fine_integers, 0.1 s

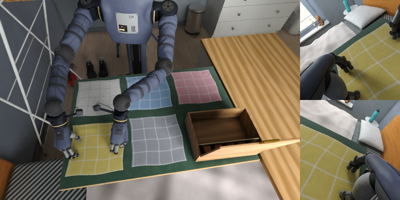R 783 -146 18, -6 17 -98, 99 11 -4, 54, tips 15 13 124, 24 81 125, 6 81 125, -10 40 66, -22 39 60. L 745 27 17, 1 -17 -98, -99 -11 1, 54, tips 15 -12 124, 24 -81 126, 7 -81 125, -10 -41 66, -21 -39 59. Base. Camera 1029 220 799, -57 -5 -82, -10 100 0
78300,-14606,1795,-19930,-22211,-1283,5359,1508,1270,12432,2377,8130,12536,636,8130,12520,-970,4036,6626,-2160,3945,5996,74475,2709,1710,22492,-20036,1832,5364,1473,-1240,12412,2393,-8111,12577,668,-8098,12539,-985,-4057,6632,-2146,-3854,5925,0,0,0

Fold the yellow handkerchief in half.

78241,-14589,1325,-19932,-22199,-1262,5399,1522,1265,12433,2375,8149,12537,575,8155,12536,-970,4037,6630,-2144,3946,6008,74519,2725,1422,22507,-20044,1826,5372,1477,-1243,12458,2389,-8117,12574,665,-8095,12542,-986,-4060,6649,-2107,-3874,5945,1,2,0
